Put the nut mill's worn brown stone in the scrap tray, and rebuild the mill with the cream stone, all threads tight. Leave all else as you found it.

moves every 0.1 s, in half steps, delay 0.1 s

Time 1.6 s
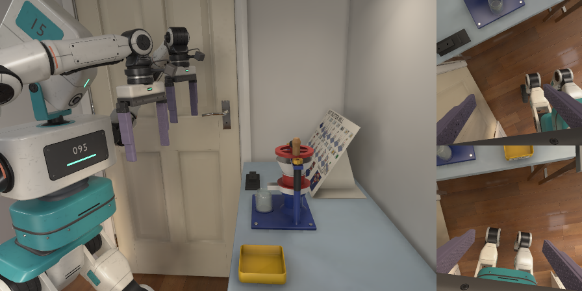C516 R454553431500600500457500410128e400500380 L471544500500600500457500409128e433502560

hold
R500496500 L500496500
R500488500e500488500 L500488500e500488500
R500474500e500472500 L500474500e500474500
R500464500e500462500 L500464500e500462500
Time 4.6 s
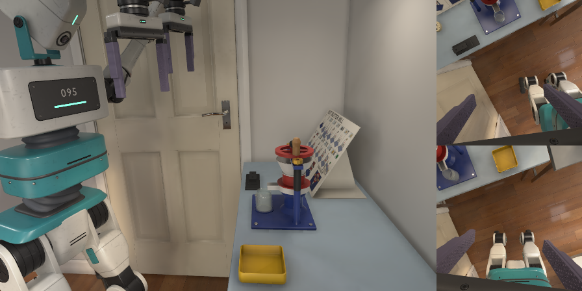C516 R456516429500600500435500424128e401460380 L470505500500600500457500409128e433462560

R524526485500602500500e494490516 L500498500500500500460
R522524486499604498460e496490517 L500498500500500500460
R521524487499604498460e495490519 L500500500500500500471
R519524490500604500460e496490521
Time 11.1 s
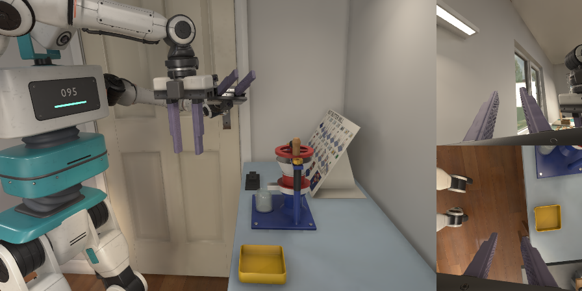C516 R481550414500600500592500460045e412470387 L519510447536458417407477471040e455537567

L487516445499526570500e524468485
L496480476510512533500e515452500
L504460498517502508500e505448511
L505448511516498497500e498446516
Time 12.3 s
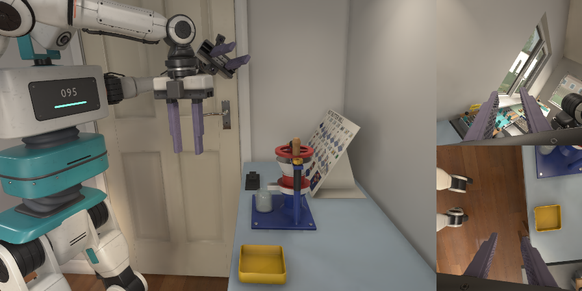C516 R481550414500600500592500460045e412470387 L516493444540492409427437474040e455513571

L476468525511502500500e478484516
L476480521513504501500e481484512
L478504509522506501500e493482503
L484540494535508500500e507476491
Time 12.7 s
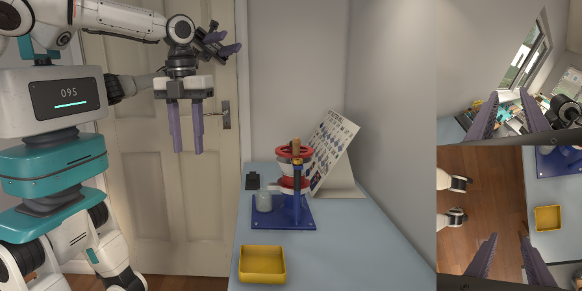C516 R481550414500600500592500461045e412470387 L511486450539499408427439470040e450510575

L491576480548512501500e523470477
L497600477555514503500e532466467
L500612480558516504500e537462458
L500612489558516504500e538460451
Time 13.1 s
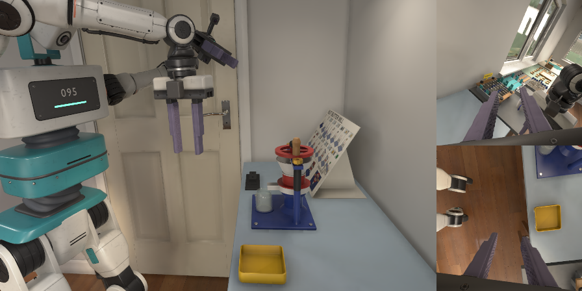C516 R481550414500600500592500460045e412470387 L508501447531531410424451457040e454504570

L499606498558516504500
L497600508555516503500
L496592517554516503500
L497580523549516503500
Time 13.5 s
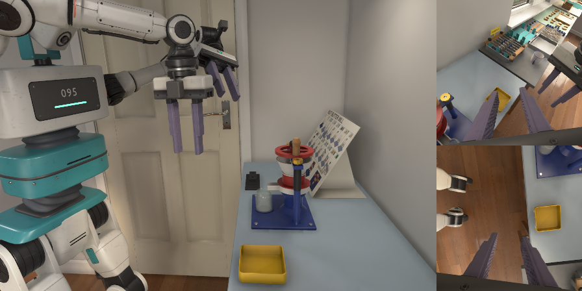C516 R481550414500600500592500461045e412470387 L508521446520563425420467450040e462496560

L496568526547514504500
L492558527543514504500
L493548529540514502500
L494540531536512504500e514476455
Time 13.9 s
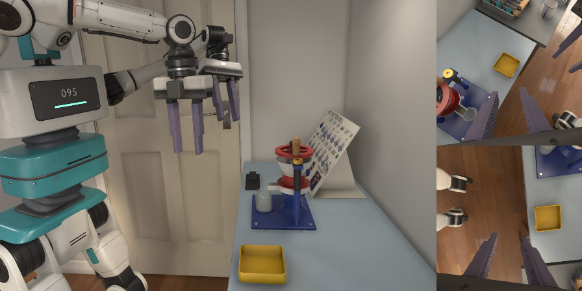C516 R481550414500600500592500461045e412470387 L507540452509589455414485452040e468492549

L495532530535510505500
L497524528531510502500
L495518524528508503500
L494514522523508503500
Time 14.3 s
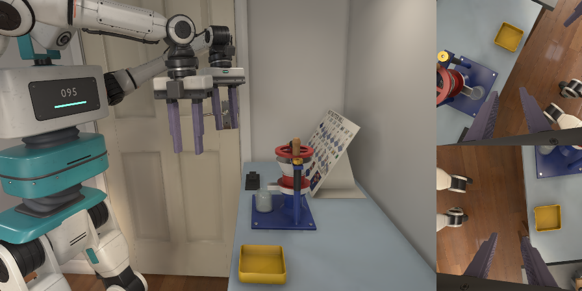C516 R481550414500600500592500460045e412470387 L506547458504598479410494457040e470488540

L495510519520506502500
L496508517516506502500
L497504514514504503500
L498502512510502502500
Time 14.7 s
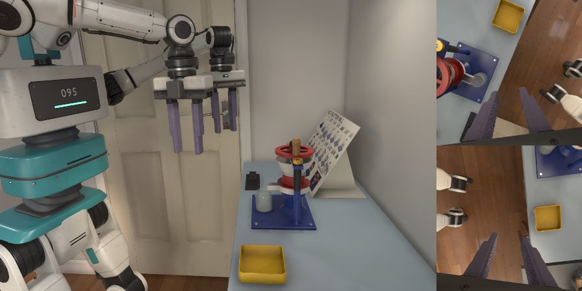C516 R481550414500600500592500461045e412470387 L505550463501600494408499461040e472486534

L498502505507502501500
L499502503
hold
hold
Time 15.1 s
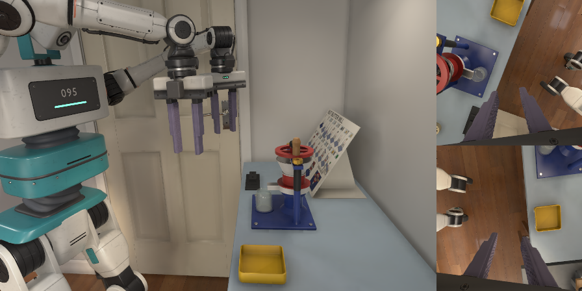C516 R481550414500600500592500461045e412470387 L504550464500600500407500462040e472485532

hold
B500500507
B500500523
L502500504 B500500540
R500500504 B500500548
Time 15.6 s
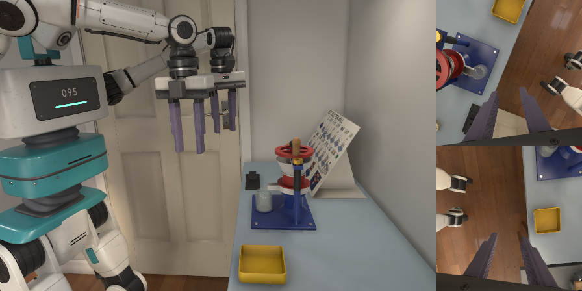C516 R483550417500600500593500463045e415470388 L504550468500600500409500459040e470485535

R500500504 B500500545
B500500532
B501500514
R500500496 L500500496 B507500506
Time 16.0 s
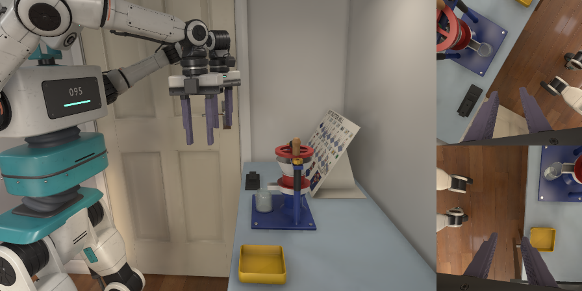C516 R487550434500600500597500476045e424470396 L503550487500600500415500448040e460486548

L500500496 B518500511
B530500520
R505504502 L503504503 B541501528
B550502535
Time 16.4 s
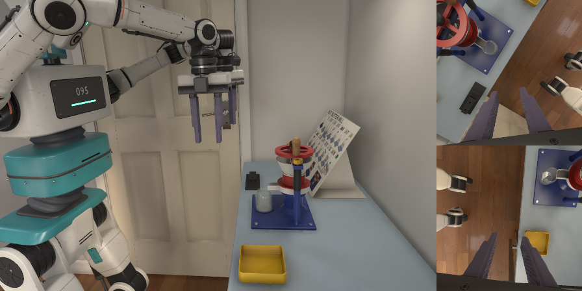C516 R495550436500600500598500479045e433470395 L508550489500600500417500445040e464485549

B557502540
B561502543
B563503545
L501500502 B563503545
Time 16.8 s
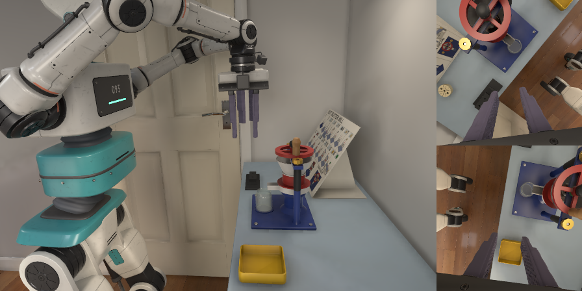C516 R518550444500600500599500489045e465470399 L525550499500600500423500437040e476485555

R499500503 B561503543
B556502539
B549501534
B539501528
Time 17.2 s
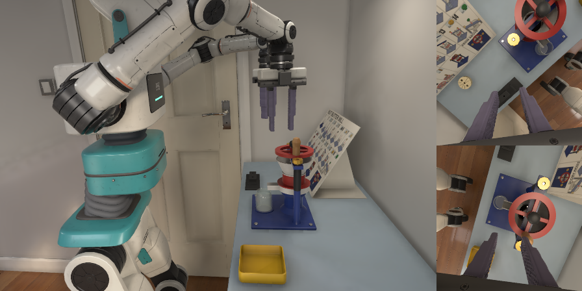C516 R549550461500600500600500504045e499470407 L548550516500600500433500426040e490486563

L497498499 B529501521
R497498499 L497498499 B518501513
hold
hold
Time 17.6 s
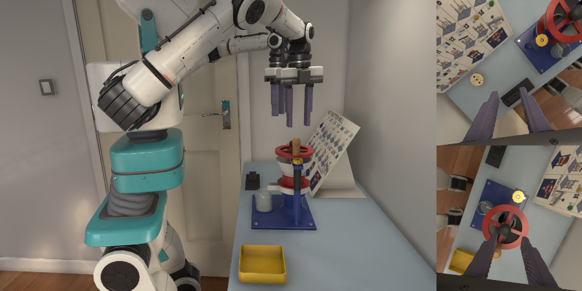C516 R562550470499600500599501511045e516470413 L558550525500600500438500421040e496486568

L497498497
hold
hold
hold
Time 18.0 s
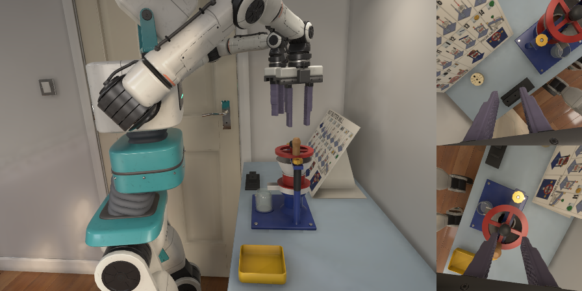C516 R562550470500600500599500511045e515470412 L557550525500600500438500421040e496485568

hold
R494518501500498500500
R487538501500494500500
R485550500500494500500
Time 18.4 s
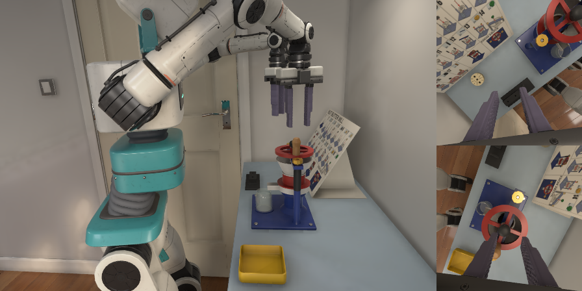C516 R562550470500600500599500511045e516470412 L558550525500600500438500422040e496485568

R487550499500496500500
R494546501
R498538501500498500500
R500526500
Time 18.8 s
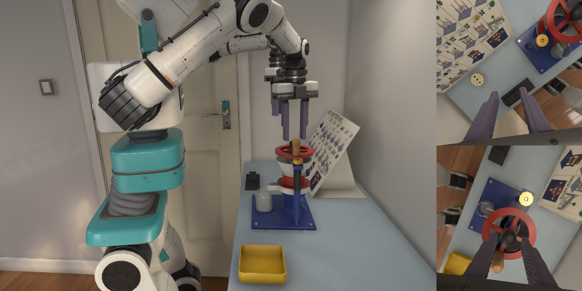C516 R559562470500600500599500515045e517472412 L558550525500600500438500422040e496485568

R500514500
hold
hold
R500500500500500500460
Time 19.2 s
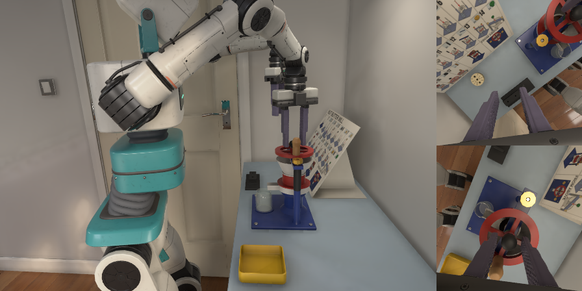C516 R559566470500600500599500516045e518474412 L558550525500600500438500421040e496485568

R500500500500500500460
R500500500500500500460
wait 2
R502500499500500500472
hold
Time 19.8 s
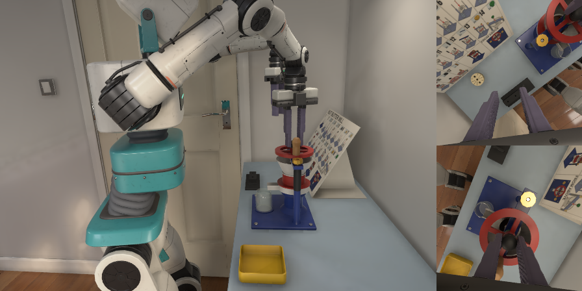C516 R559566470500600500599500516028e518474412 L558550525500600500438500421040e496485568

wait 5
R502500499500454500500
R502500499500408500500
R502500499500390500500
R502500499500388500500
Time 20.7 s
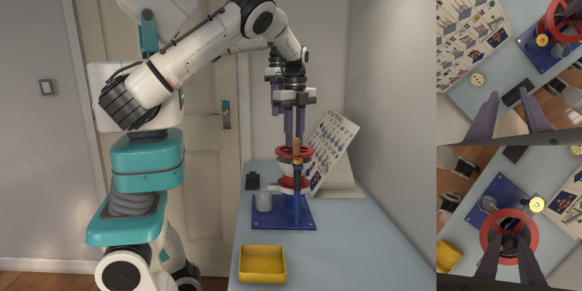C516 R559566470500600500588500547027e520476410 L558550525500600500438500421040e496486568

R502500499500388500500
R502500499500390500500
R502500499501390502500
R502500499501390502500e511518489
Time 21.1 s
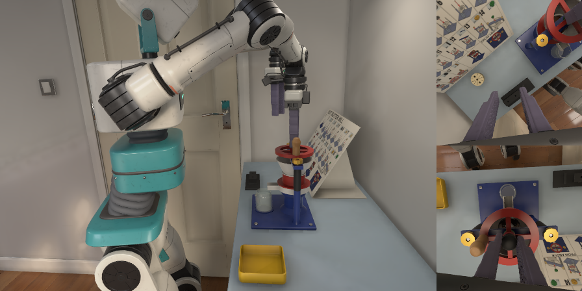C516 R558566470500600500524500597027e523481406 L558550525500600500438500422040e496485568

R502500499500390500500
R503500501500390500500
R503500501500390500500
R503500501500390500500
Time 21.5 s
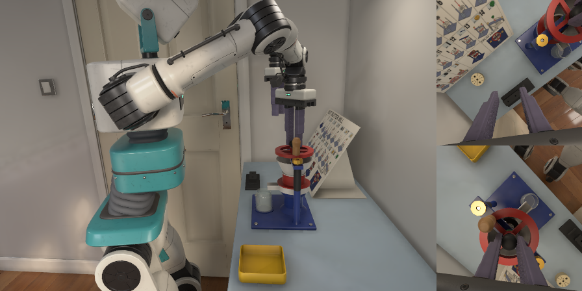C516 R558566470500600500444500583027e526485404 L558550525500600500438500421040e496485568

R503500501500390500500
R503500501500390500500
R503500501500390500500e505514496
R501500502500388500500
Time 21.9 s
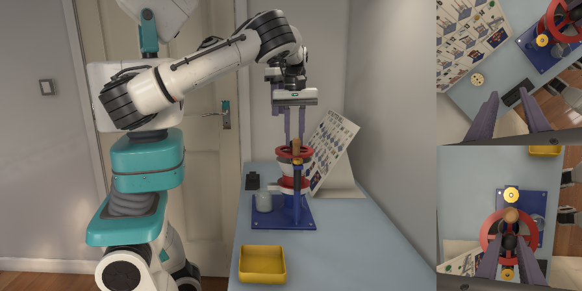C516 R559566470500600500403500524027e528490402 L558550525500600500438500421040e496485568

R500500500500388500500
R500500500500390500500
R500500500500390500500
R500500500500390500500
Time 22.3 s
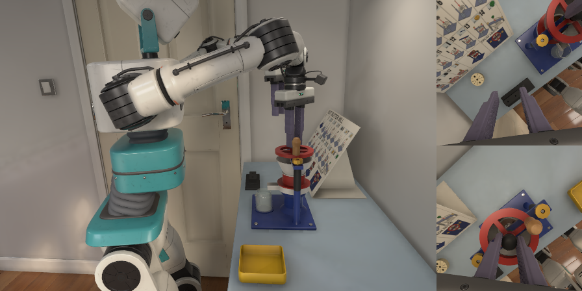C516 R559566470500600500424500435027e529493401 L558550525500600500438500421040e496486568

R500500500500390500500e503508501
R500500500500390500500
R500500500500390500500
R500500500498396501510
